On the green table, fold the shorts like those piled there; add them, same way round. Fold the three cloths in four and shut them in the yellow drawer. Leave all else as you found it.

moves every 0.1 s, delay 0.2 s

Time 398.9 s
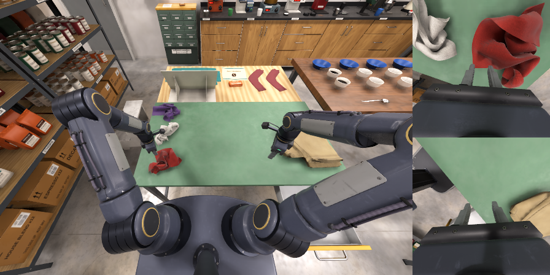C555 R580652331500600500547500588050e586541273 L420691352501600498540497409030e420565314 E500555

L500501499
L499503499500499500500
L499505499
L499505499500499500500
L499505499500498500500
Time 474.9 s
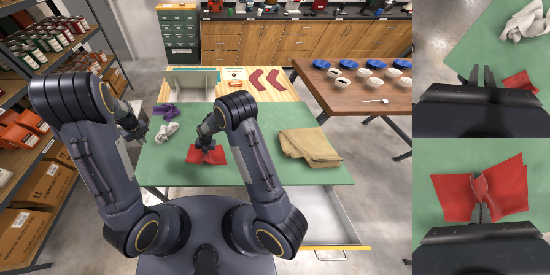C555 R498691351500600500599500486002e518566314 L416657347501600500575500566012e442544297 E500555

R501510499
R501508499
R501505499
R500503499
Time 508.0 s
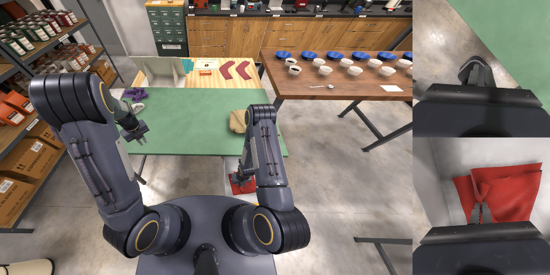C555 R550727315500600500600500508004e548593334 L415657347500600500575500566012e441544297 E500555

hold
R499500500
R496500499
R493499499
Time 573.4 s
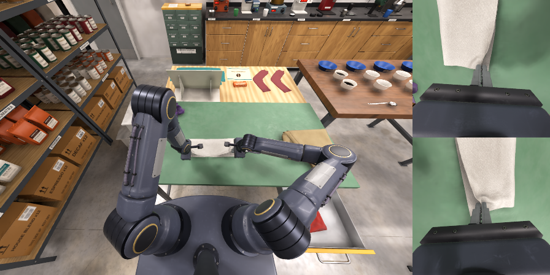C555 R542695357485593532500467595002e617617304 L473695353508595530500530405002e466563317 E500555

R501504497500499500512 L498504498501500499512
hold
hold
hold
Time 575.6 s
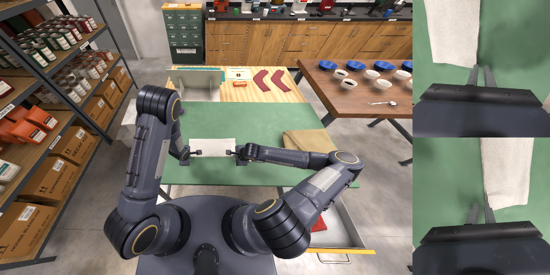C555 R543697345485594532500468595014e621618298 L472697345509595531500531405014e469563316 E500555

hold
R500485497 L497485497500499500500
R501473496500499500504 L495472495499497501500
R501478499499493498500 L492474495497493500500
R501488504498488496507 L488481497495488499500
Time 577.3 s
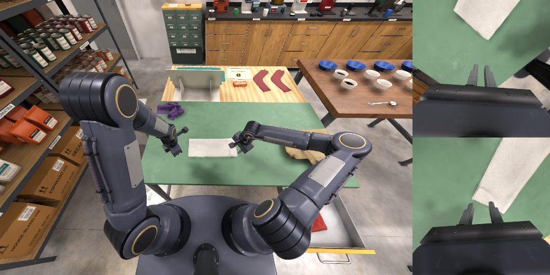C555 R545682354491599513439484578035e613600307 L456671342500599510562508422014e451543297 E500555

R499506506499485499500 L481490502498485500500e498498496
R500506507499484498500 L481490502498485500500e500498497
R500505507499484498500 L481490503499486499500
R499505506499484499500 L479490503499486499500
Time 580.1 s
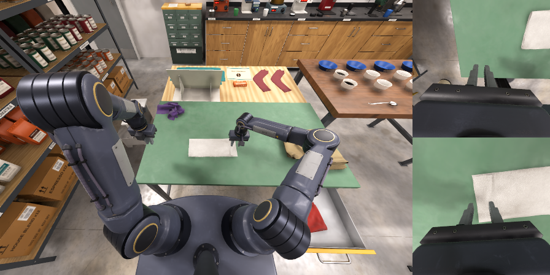C555 R545692366496600500400496500035e605610317 L425655346500600500600500492014e443541293 E500555

R499505499
R499505499
R499505499500499499500
R499504499
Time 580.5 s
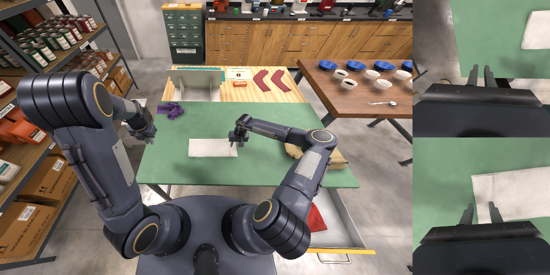C555 R545695366496600500400496500035e604612317 L425655346500600500600500492014e443541293 E500555

R499504499
R500504499
R500504499
R500504500
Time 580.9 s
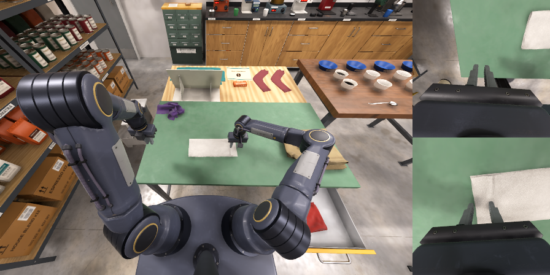C555 R545697366496600500400496499035e603612318 L425655346500600500600500492014e443541293 E500555

R500503500
R500503499
R500503499
R499504499
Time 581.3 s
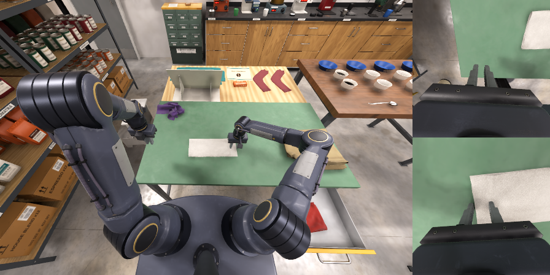C555 R545699366497600500400497499035e603613318 L425655346500600500600500492014e443541293 E500555

R500499499
R500499499
hold
hold
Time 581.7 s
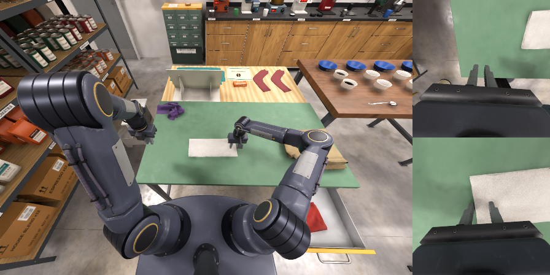C555 R545699366496600500400496499035e603614318 L425655346500600500600500492014e443541293 E500555

hold
hold
R500500499
R500502499
R499503499
hold
R500503499
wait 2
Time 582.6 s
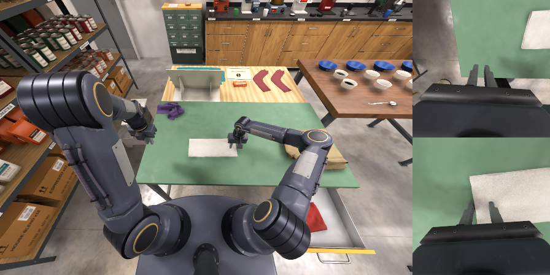C555 R545699366496600500400496499035e603614319 L425655346500600500600500492014e444541293 E500555

hold
hold
hold
R500503499500500500500
R500503499500500501500
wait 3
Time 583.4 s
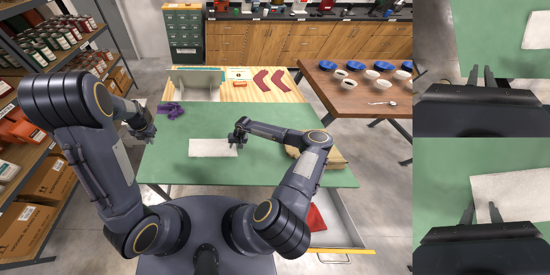C555 R545699366495600500400495499035e603614318 L425655346500600500600500492014e444541293 E500555

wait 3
R499503499500500501497
hold
R498503499500500501493
R496503499
R496503499500500501496
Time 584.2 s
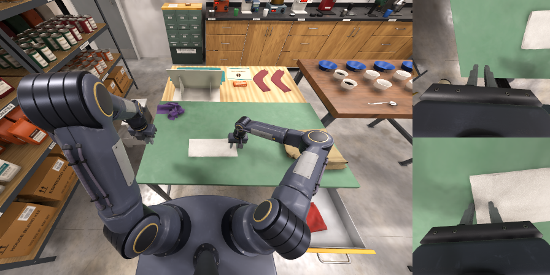C555 R545699366495600500400495499028e603614318 L425655346500600500600500492014e443541293 E500555

R495503498
R496503498500500501496
R496503498
R497503499500500501496
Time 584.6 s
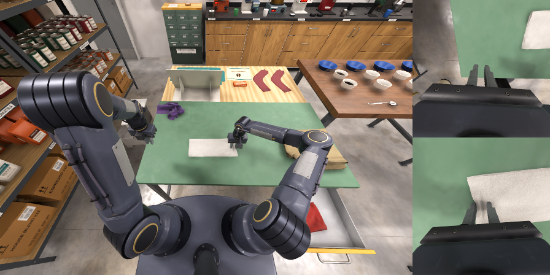C555 R544699366494600500400494499020e603614318 L425655346500600500600500492014e444541293 E500555

hold
R498503499
hold
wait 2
R499503498500500501496
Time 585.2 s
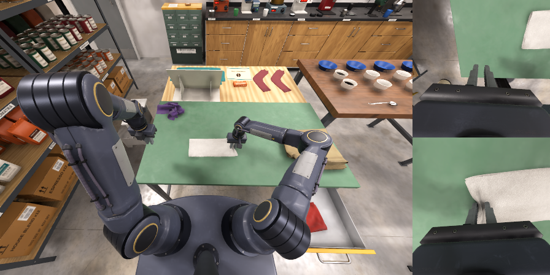C555 R543699366493600500400493499016e603614319 L425655346500600500600500492014e443541293 E500555

R498503498
R497503498500500502493
hold
R498503498500501502497
R497503498
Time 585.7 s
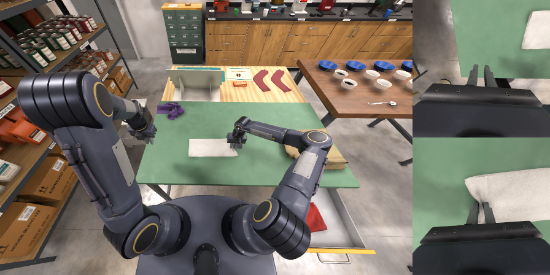C555 R542699366492600500400492499010e603615318 L425655346500600500600500492014e443541293 E500555

R497504498500500502500
hold
R496503498500500502500
hold
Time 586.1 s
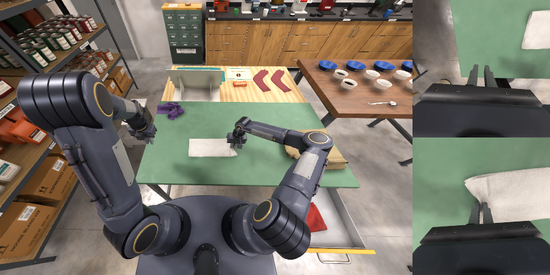C555 R542699366490599500401490499007e604615318 L425655346500600500600500492014e443541293 E500555

hold
hold
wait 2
R498501499
R496502498
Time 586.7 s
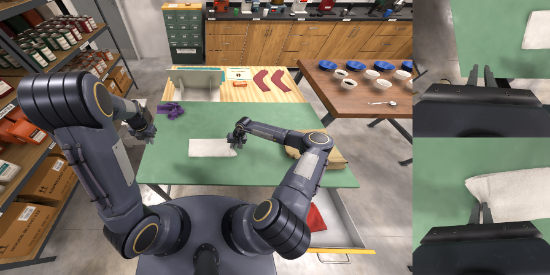C555 R542699366489599500401489499006e604615317 L425654346500600500600500492014e443541293 E500555

hold
hold
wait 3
R498500499
R498497499
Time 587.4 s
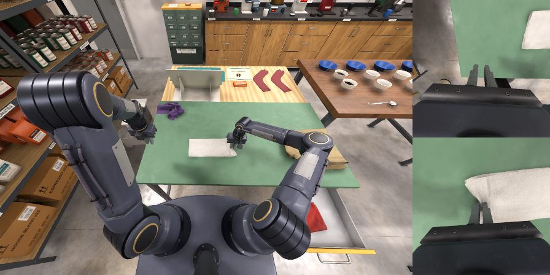C555 R541699366488599500401488499006e604615317 L425654346500600500600500492014e443541293 E500555

R499495499
R500493499500500500490
R500493499
R498492499500500499500
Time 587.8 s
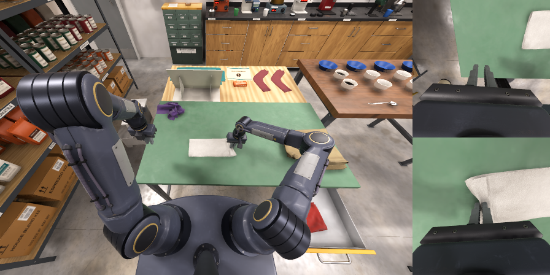C555 R541698366488599500401488499006e604615317 L425654346500600500600500492014e443541293 E500555

R497488499500500498500
R495484499500500497500
R494483499500500496500
R494484499500500496500
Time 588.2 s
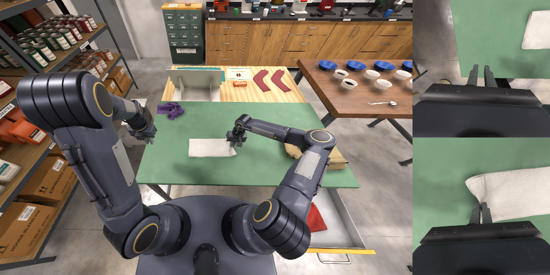C555 R540692366490600500400490499004e603611318 L425654346500600500600500492014e443541293 E500555

R495484499500500496500
R495483500500500496500
R495483499500500496500e492493505
R495484499500500497500e493494504
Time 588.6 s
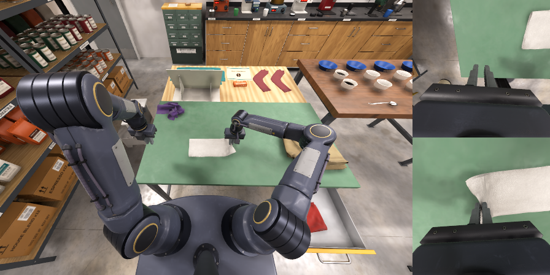C555 R537685366496600500400496499004e599605320 L425655346500600500600500492014e443541293 E500555

R497490499
R499496499500500499500
hold
hold
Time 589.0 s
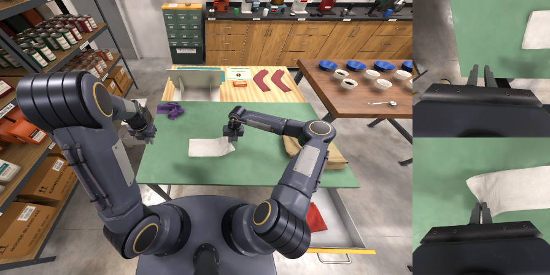C555 R536681366499600500400499499004e598603321 L425654346500600500600500492014e444541293 E500555

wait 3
R494488499
R487476499
R485471499
R486472498
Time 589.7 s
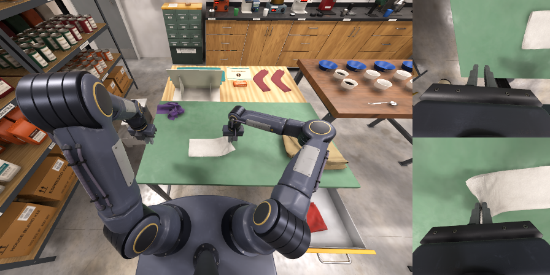C555 R535679366499600500400499499004e597602321 L425654346500600500600500492014e443541293 E500555

R485472498
R485472498500500499500
R486472499e489490504
R485472498
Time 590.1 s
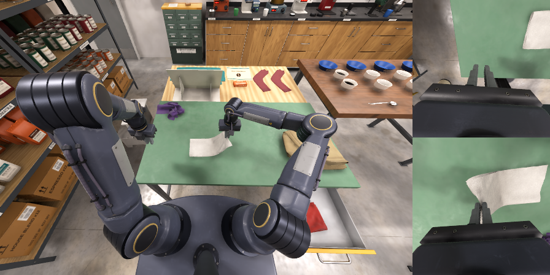C555 R528665366499600500400499499004e592593323 L425654346500600500600500492014e444541293 E500555

R486473498500498500500
R487472497500496500500
R488472496500495500500
R489471495500493499500
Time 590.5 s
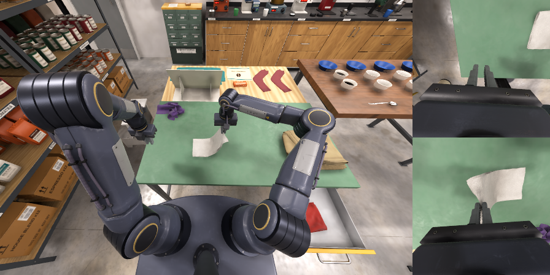C555 R522655365500600500400500498004e588590324 L425655346500600500600500492014e444541293 E500555

R489471495500492499500
R488472495500492500500e491493501
R489471495500492500500
R489472495500492500500
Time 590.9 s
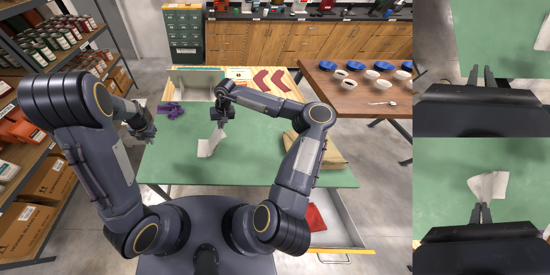C555 R517643364500600500401500488004e584584323 L425655346500600500600500492014e444541293 E500555

R490474495500492500500
R493476495500490500500
R501484495500487500500
R509492494500484500500
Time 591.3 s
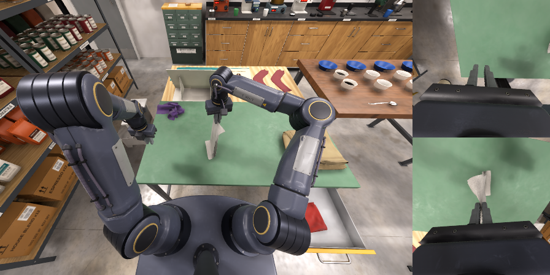C555 R512630362500600500403500476004e580580323 L425655346500600500600500492014e444541293 E500555

R512496494500484500500
R512496494500484500500
R512496494500483499500e511505497
R512496494500483499500
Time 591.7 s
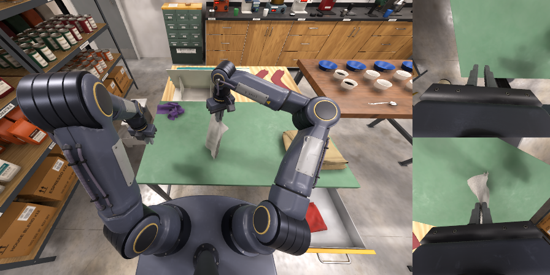C555 R515626360500600500412500453004e583578321 L425655346500600500600500492014e444541293 E500555

R512497494499483500500
R512497494499484500500e510496492
R512496494500483500500e509490489
R512495494500483500500
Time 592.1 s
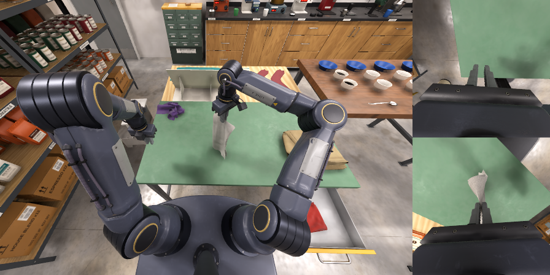C555 R520624358500600500425500434004e587579320 L425655346500600500600500492014e444541293 E500555

R511496494500484500500
R512497494500484500500
R512497493500483500500e510496491
R513497492500483500500e509491488
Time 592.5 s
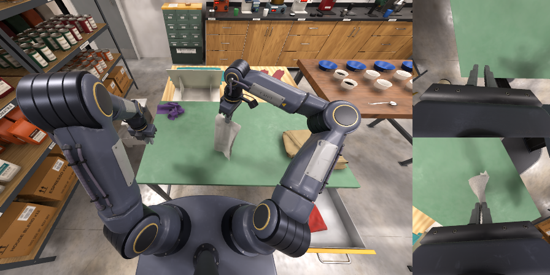C555 R525623356500600500446500416004e592577315 L425654346500600500600500492014e444541293 E500555

R513498492500484500500e510495489
R515499491500483499500
R516499491500483499500
R516499491500483500500
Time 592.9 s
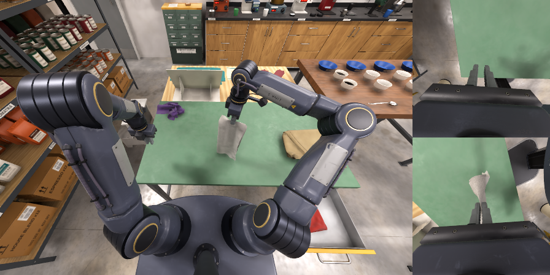C555 R530622353500600500466500406004e596574311 L425655346500600500600500492014e444541293 E500555

R515499490500483500500
R515499490499483500500e512499488
R515499491499484500500e510494485
R515499491500483500500e511496485
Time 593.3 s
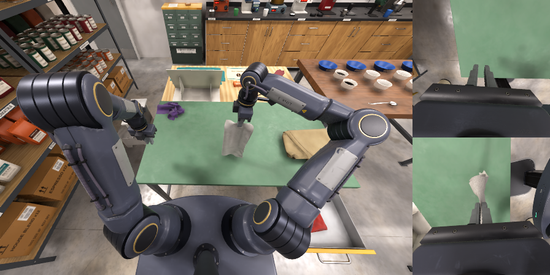C555 R537622349500600500492500400004e602575306 L425655346500600500600500492014e443541293 E500555

R515499490500483500500e512502488
R515500490500484499500e512506491
R515500491500484499500e512506490
R515499491500483500500e510499486
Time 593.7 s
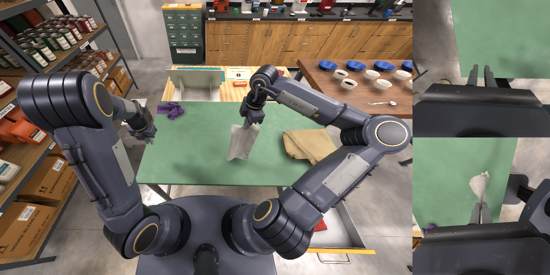C555 R544622346500600500517500402004e607574300 L425655346500600500600500492014e444541293 E500555

R515499491500483500500e508494482
R514499490500483500500e508498485
R514499490499483500500e509503488
R514499491499484499500e508499486
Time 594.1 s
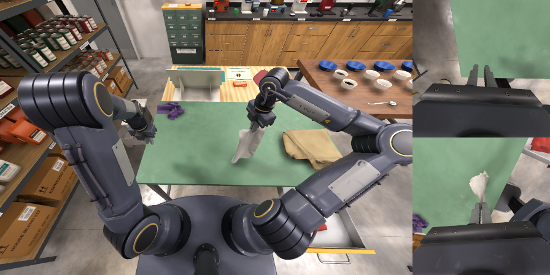C555 R551622342500600500541500409004e611574294 L425655346500600500600500492014e443541293 E500555

R513500490500484499500e506495484
R511499489500483500500e507498485
R510499489500483500500e508505489
R511500490500483500500e508507491
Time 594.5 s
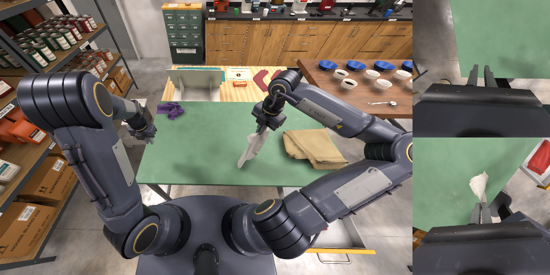C555 R557622338500600500563500422004e615573287 L425654346500600500600500492014e443541293 E500555

R511500490500483500500e507502487
R510499489500484500500e504496484
R510499489500484499500e505499485
R511499489500483499500e504499486
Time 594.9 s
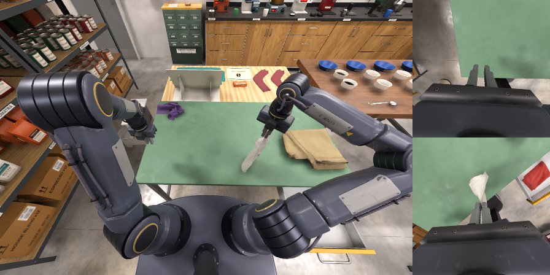C555 R562622334500600500581500441004e619575281 L425654346500600500600500492014e443541293 E500555

R511499489499483500500e504497484
R511499489499484500500e505501486
R511500489500483500500e507507489
R510500490500483499500e506504487
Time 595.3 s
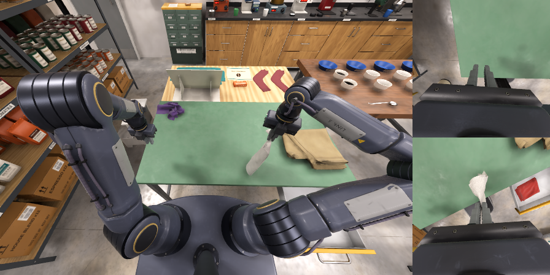C555 R567622329500600500594500466004e621574272 L425654346500600500600500492014e443541293 E500555

R510499490500483499500e503499485
R510499489500483500500e504503486
R510499489500484500500
R510499490500485500500
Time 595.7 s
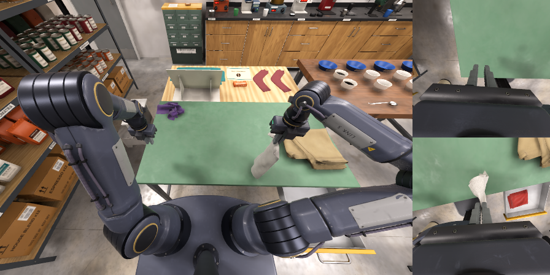C555 R572622325500600500600500492004e624576266 L425655346500600500600500492014e443541293 E500555

R506499493499490499500
hold
R499500499500500500500
hold
